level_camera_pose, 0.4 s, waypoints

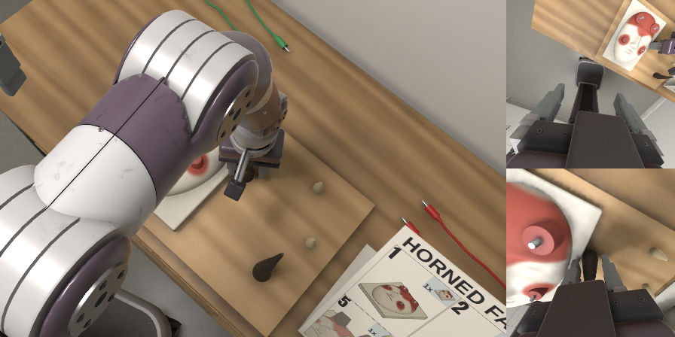R 38 807 299, -1 100 0, 99 1 -11, 41. L -281 492 300, 0 100 0, 91 0 -42, 94. Base. Camera 857, 6 94 35, 100 -6 0
R509702325499600500599501489041 L430623325500600500591500458094 B500500500

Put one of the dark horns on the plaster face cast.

R510702325500600499599500489001
